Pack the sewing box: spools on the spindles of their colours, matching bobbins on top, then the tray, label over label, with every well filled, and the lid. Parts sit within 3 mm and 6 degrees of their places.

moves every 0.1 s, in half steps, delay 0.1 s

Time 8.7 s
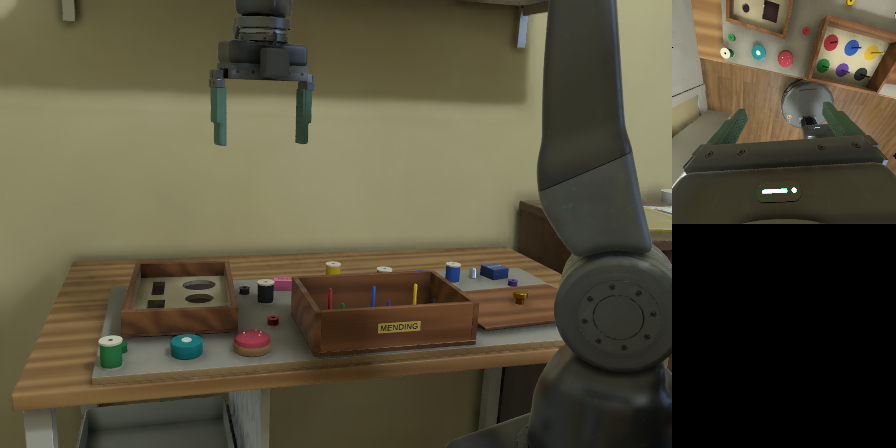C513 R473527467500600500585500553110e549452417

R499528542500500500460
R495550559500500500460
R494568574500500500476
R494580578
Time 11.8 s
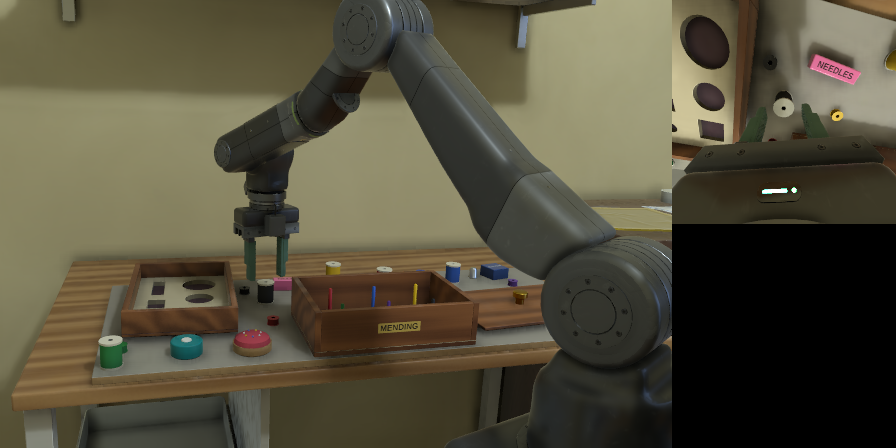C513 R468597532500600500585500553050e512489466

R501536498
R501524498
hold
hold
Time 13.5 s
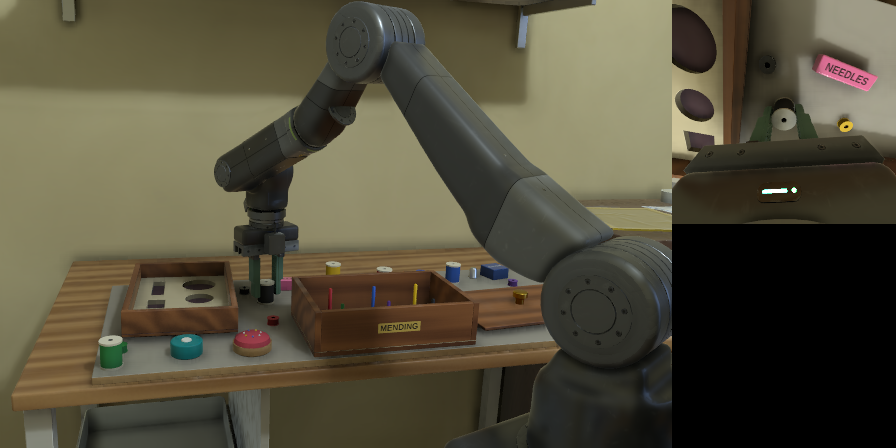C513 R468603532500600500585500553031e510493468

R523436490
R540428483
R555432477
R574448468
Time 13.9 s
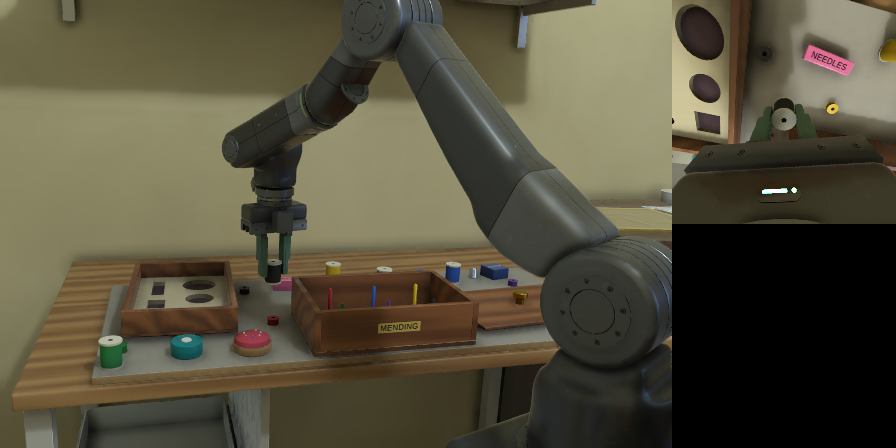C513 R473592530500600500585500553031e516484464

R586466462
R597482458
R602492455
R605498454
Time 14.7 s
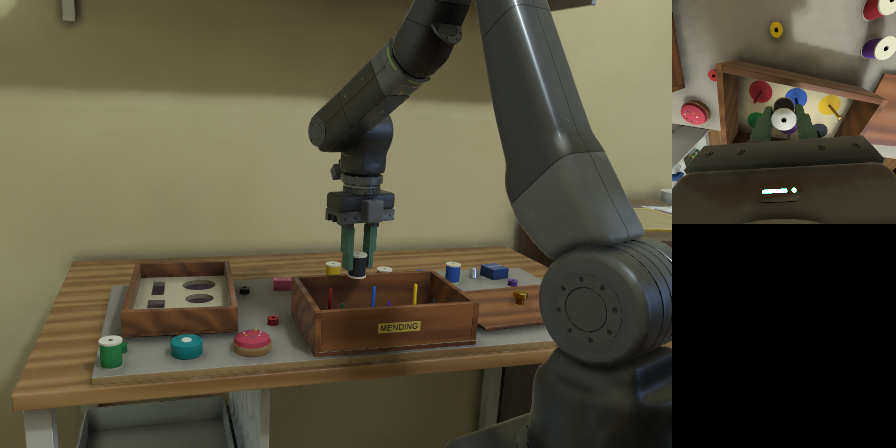C513 R512584513499600500585501553031e540463450

R601502456
R590502460501500498500
R574500466
R552500474
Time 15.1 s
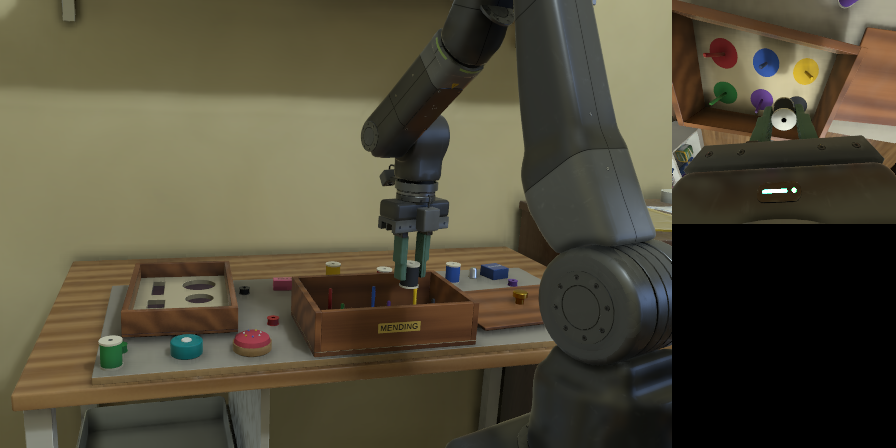C513 R533584504499600500585500553031e550458443

R532500484
R516500492
hold
hold
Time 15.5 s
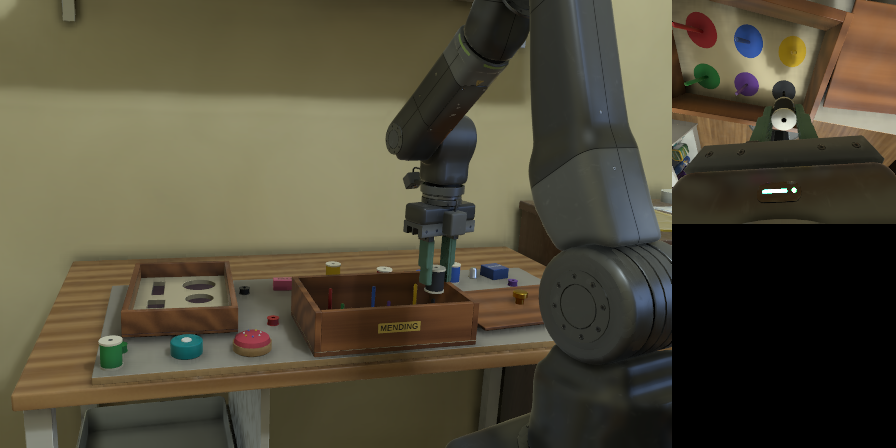C513 R541584500500600500585500553031e554456441

hold
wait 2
R500500500
hold
hold
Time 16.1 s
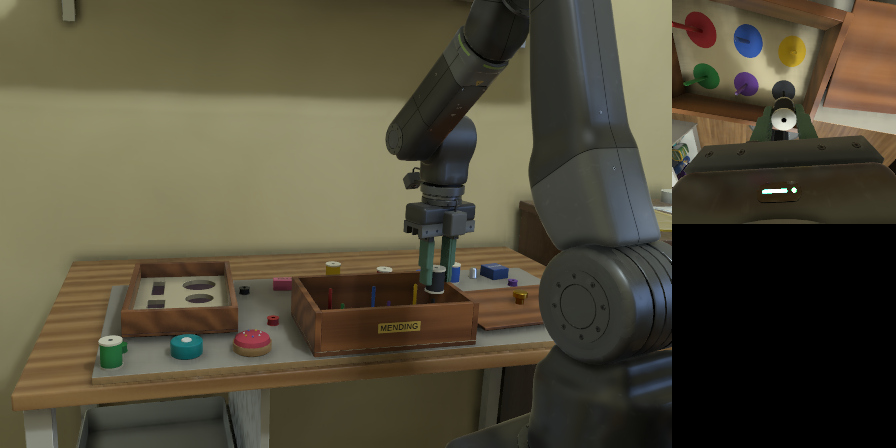C513 R541585501500600500585500553031e554456441

hold
R498506499
R500514497
R500518497
R501520498
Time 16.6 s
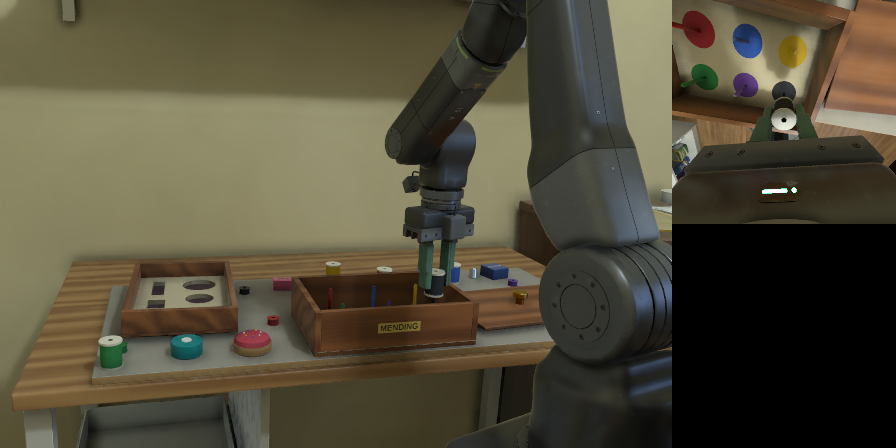C513 R541587500500600500585500553031e553457442

R500528500
R500536500
R500542497
R501546498
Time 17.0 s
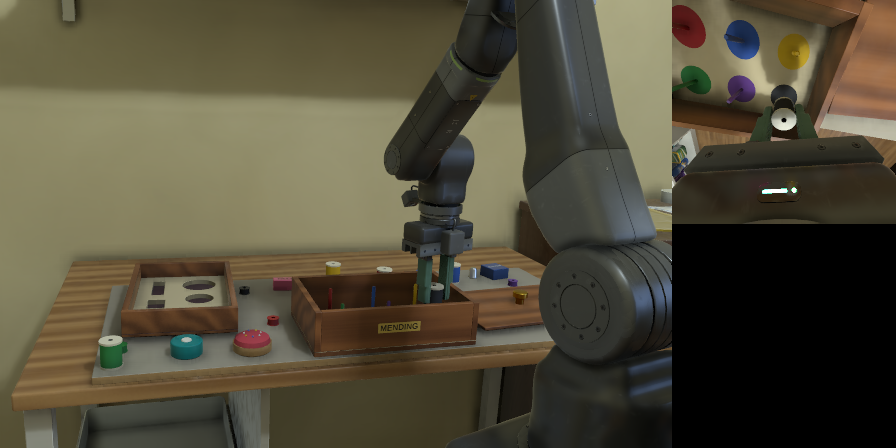C513 R541593501500600500585500553031e551459447

R501542498
R501532498
R500518497
R501508498
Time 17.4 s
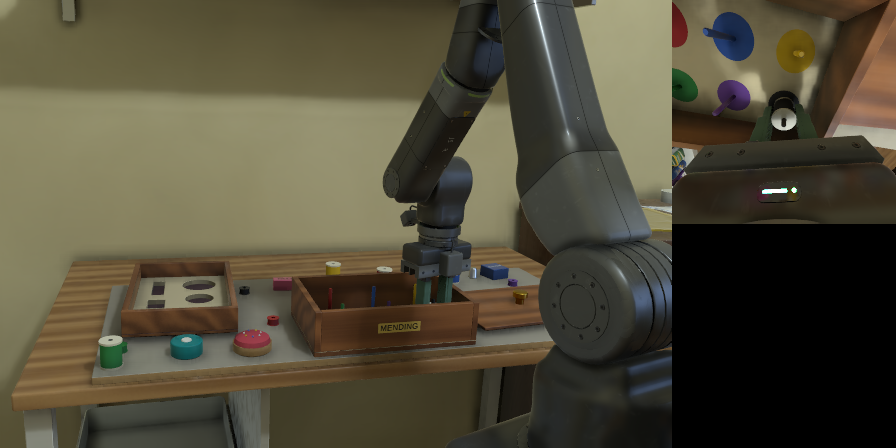C513 R541602500500600500585500553031e547463453

hold
R500500500
hold
hold
R500500500500500500511
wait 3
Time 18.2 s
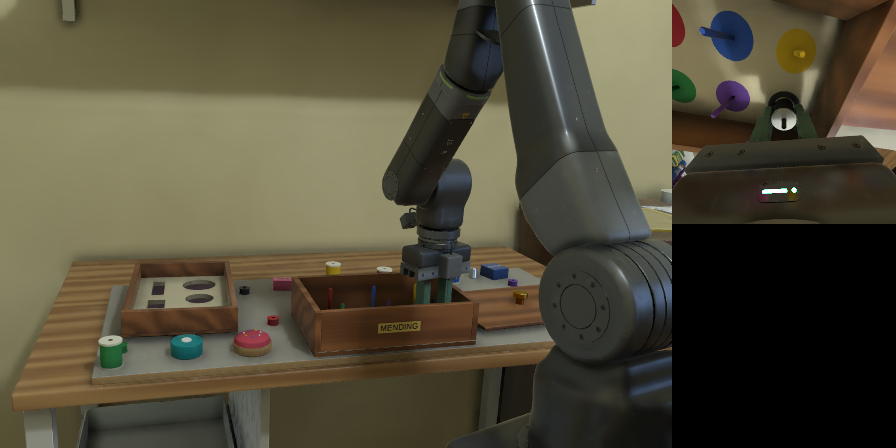C513 R541602500500600500585500553031e547463454

hold
hold
hold
hold
R501488498
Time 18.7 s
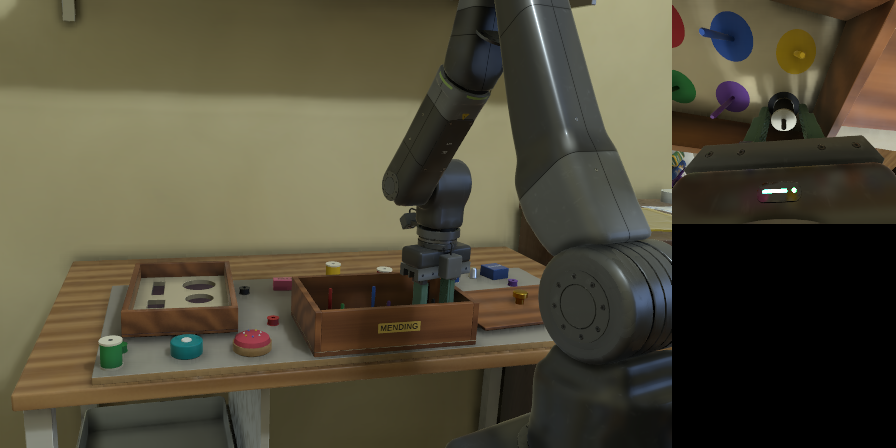C513 R541602501500600500585500553042e547463454

R501474498
R500454503
R500438510500500500508
R497432528
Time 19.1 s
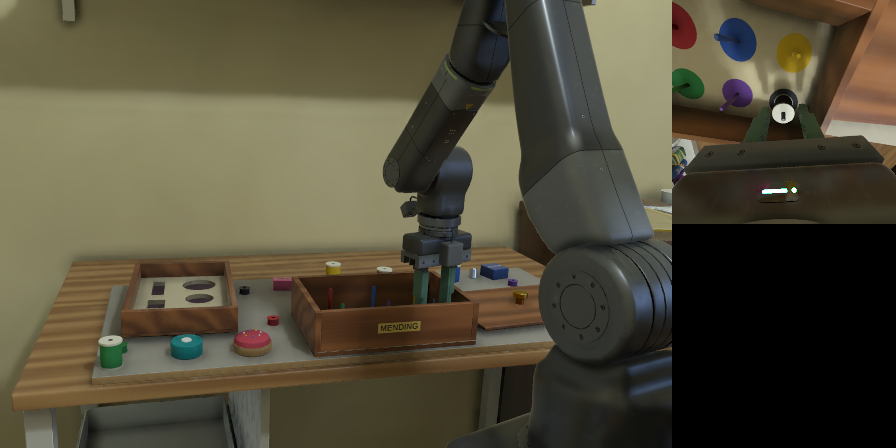C513 R541595501500600500585500553042e549461451

R494438548
R492458570
R491476588
R488494602
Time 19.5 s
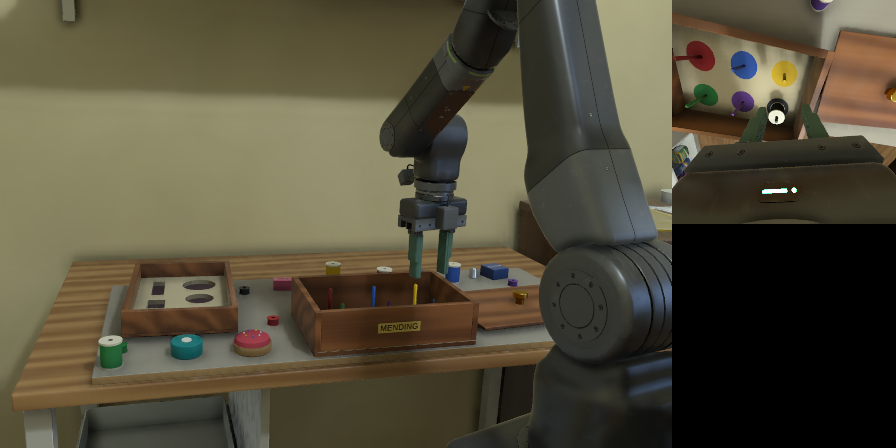C513 R539584513500600500585500553050e552459448

R487506606
R487516606
R489524600502500501500
R490528586
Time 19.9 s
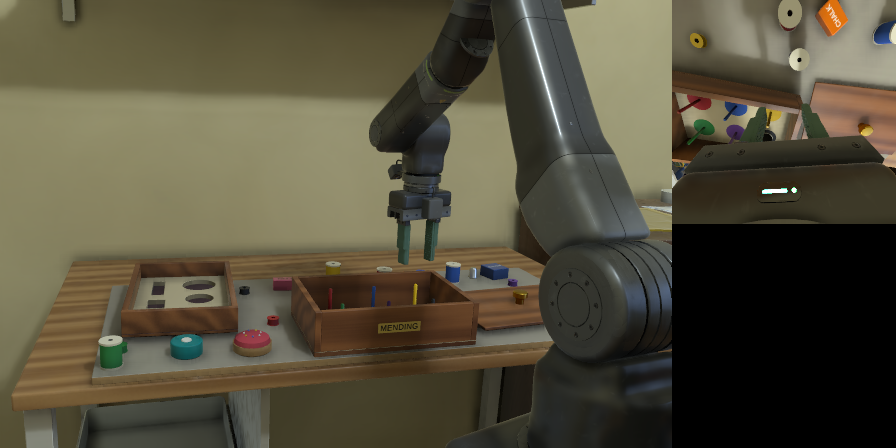C513 R537586536500600499585500553050e549468463

R492528567
R495520546
R497514528
R499506512
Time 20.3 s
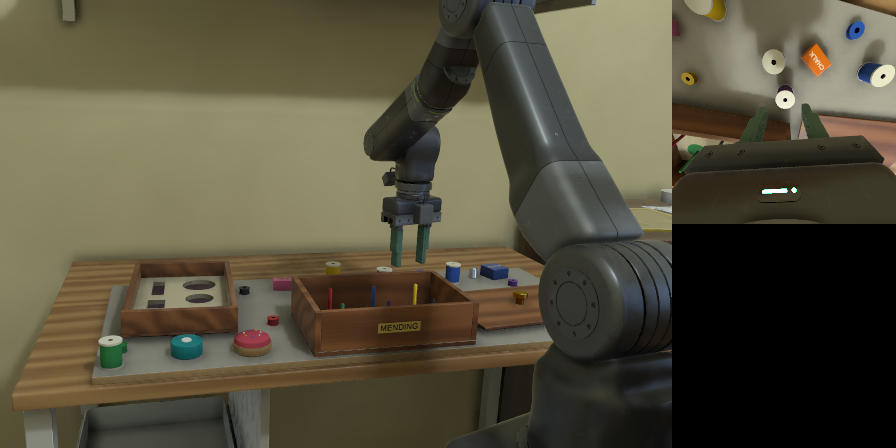C513 R535591549500600500585500553050e546477475

R499502502
hold
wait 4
R500496497
hold
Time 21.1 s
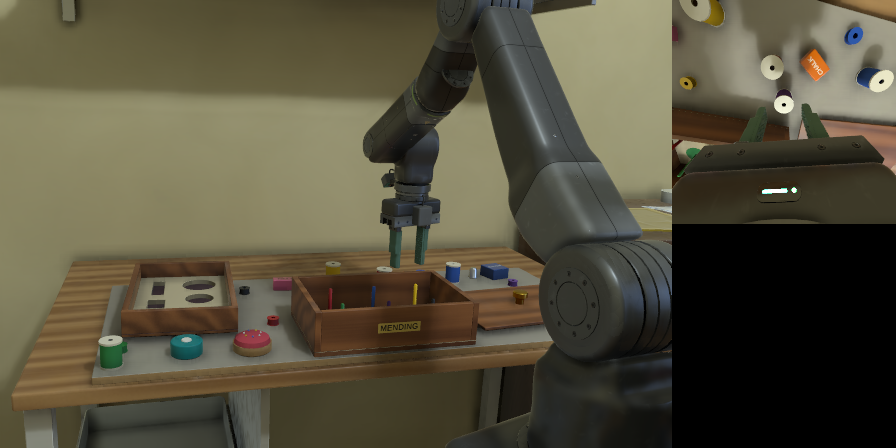C513 R535592550500600500585500553050e546478476

hold
hold
R500516497
R500534497
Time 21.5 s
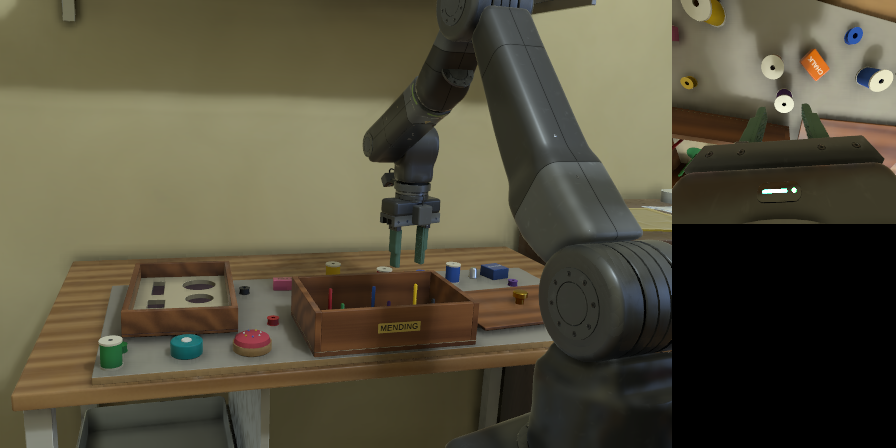C513 R535592550500600500585500553050e546478476

R500546500
R501544498
R501536498
R500522497500500500476
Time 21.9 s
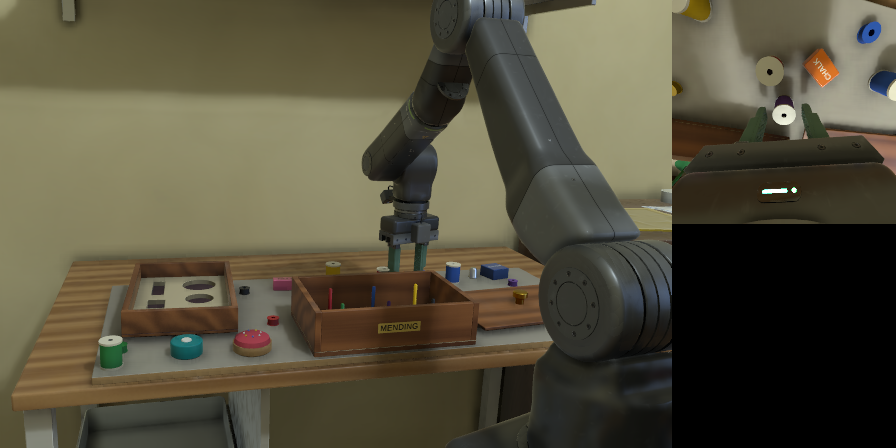C513 R535602550500600500585500553050e545482480

R500512497
hold
hold
hold
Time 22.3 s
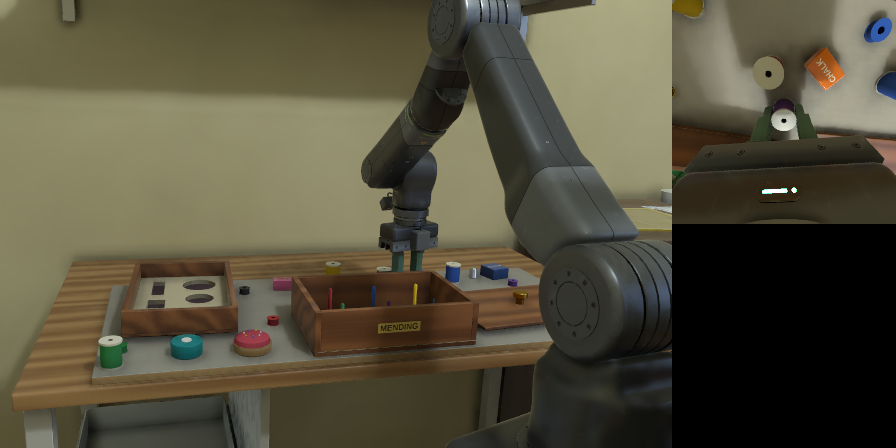C513 R535604550500600500585500553030e544484481

hold
R501498498500500500494
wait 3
R500486497500500500490
R499470494
R497444490
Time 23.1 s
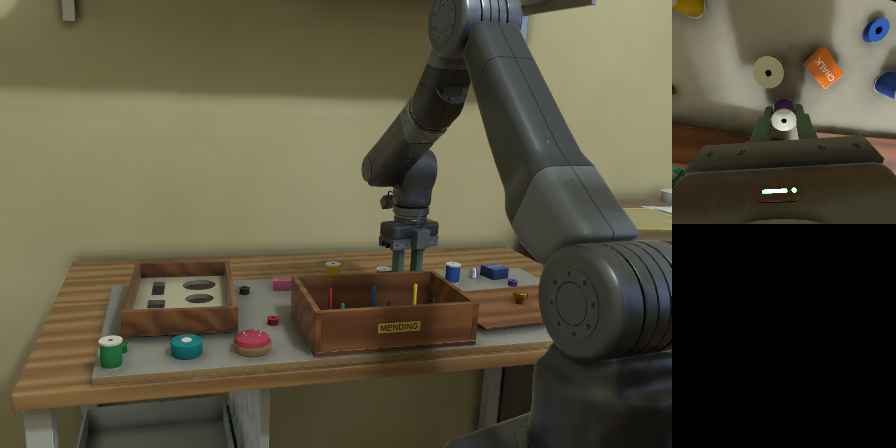C513 R535602550500600499585500553030e544483481

R495428481
R492422464
R489430444
R482450424
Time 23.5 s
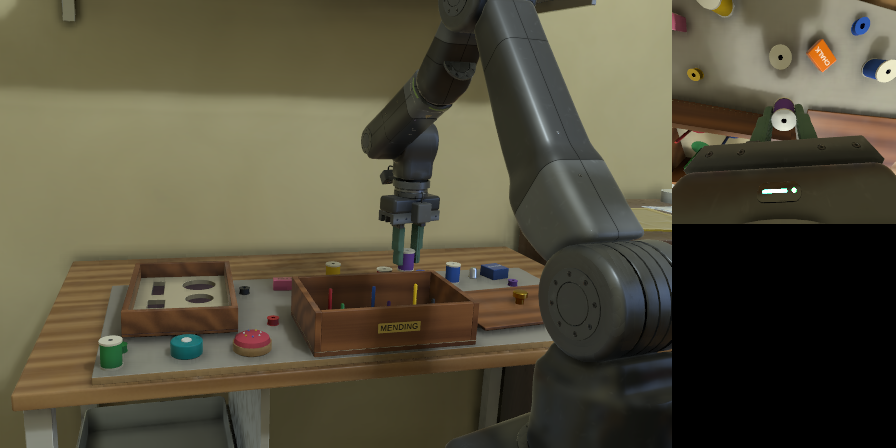C513 R534588545500600500585500553030e546475473

R477472405
R475490393
R475498388500500500500
R475504388
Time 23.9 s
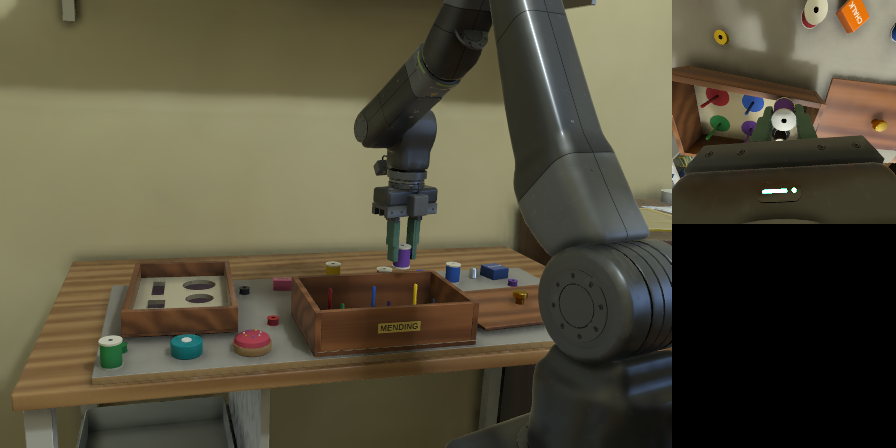C513 R529583525500600500585500553030e547465458

R475504388
R477504397
R481504413
R487504438
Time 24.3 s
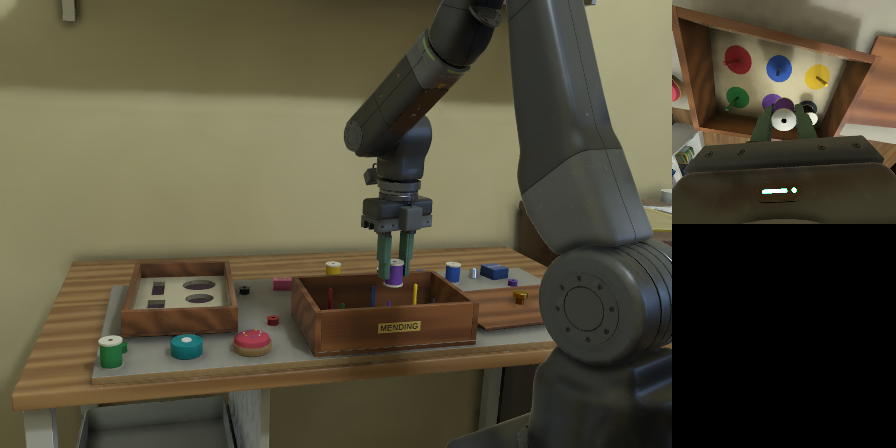C513 R524584502500600500585500553030e546459444

R490502460
R495500481
hold
hold
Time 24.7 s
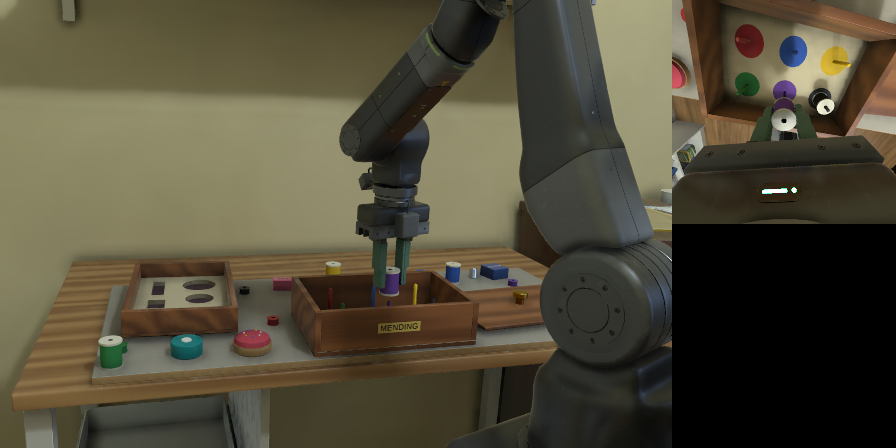C513 R522585495500600500585500553030e547457438

hold
hold
hold
R503500500
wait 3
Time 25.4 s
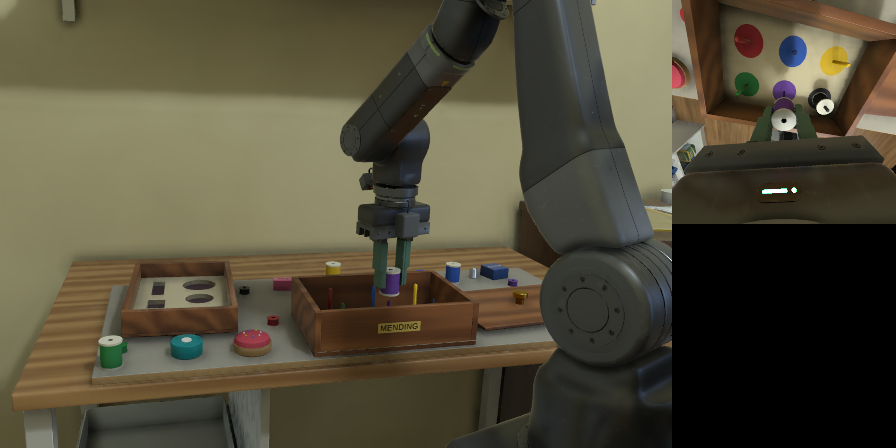C513 R522585495500600500585500553030e547457439

R501506498
R501514498
R501518498
R501520498
R501528498
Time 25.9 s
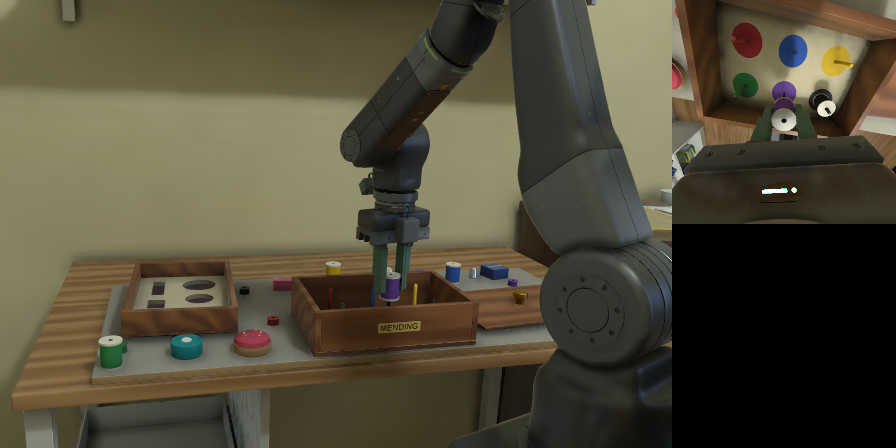C513 R522587495500600500585500553030e545458440

R500536500
R500544500
R501546498
R501540498
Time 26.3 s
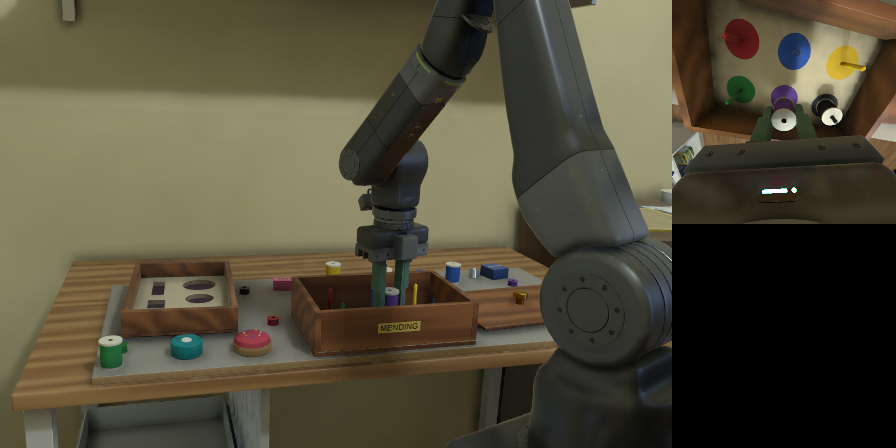C513 R522595495500600500585500553030e541461445

R501532498
R501520498
R501508498
hold
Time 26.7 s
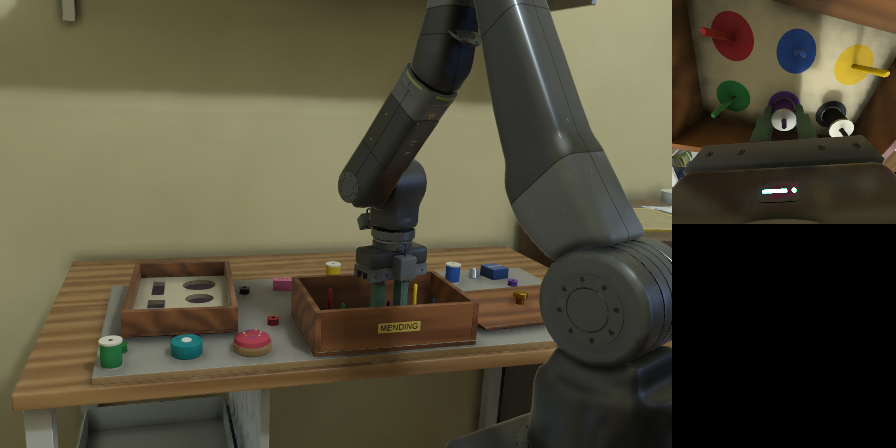C513 R522602495500600500585500553030e538464450

hold
R501500498500500500512
hold
hold
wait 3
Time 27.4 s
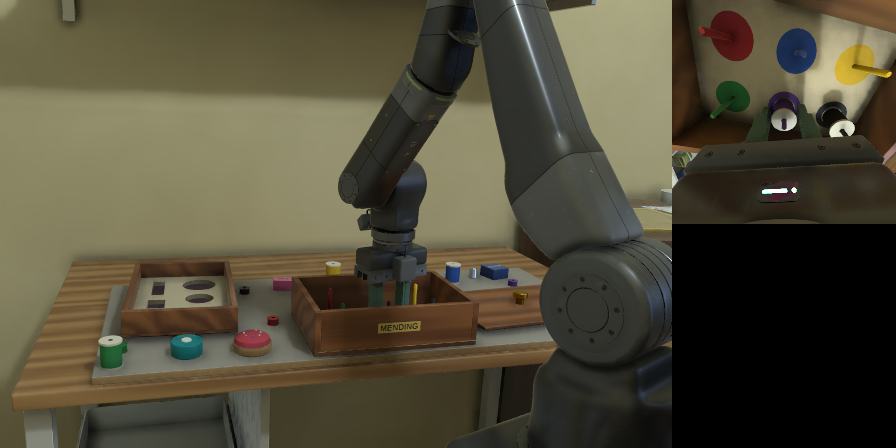C513 R522602495500600500585500553042e537464450

hold
hold
R501488498
R503474500
R500456503
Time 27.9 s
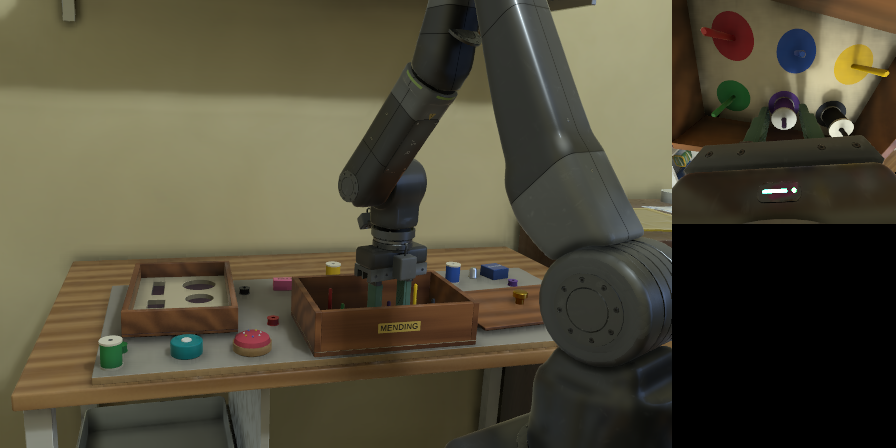C513 R522601495500600500585500553042e538464450

R497442510500500500508
R491438528
R484440548
R477456570
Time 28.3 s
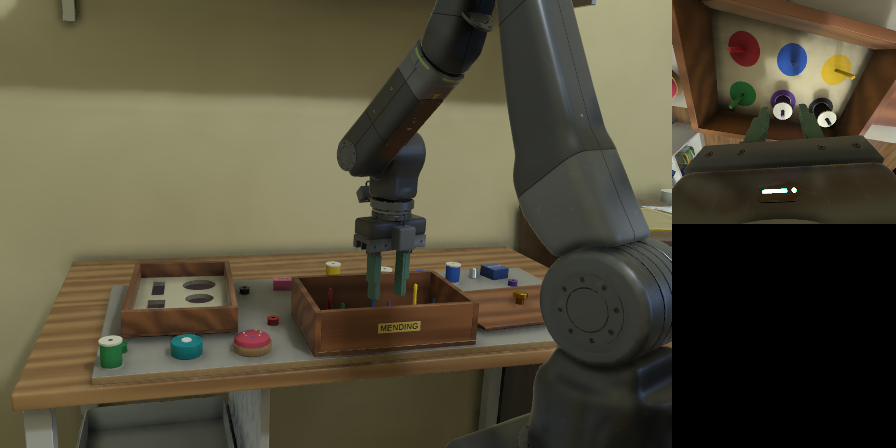C513 R520589500500600500585500553043e543460444

R472470587
R469486597
R467494603
R467504603
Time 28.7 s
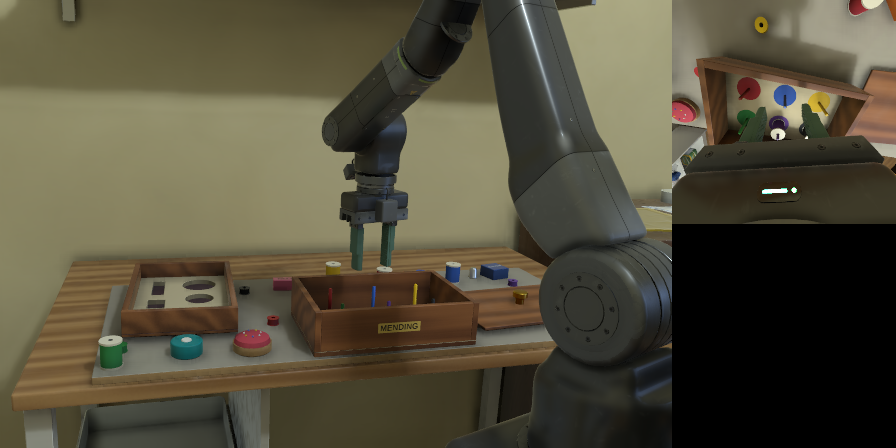C513 R514584518500600499585500553050e541464451

R467510603
R468516601
R468518601
R468520601
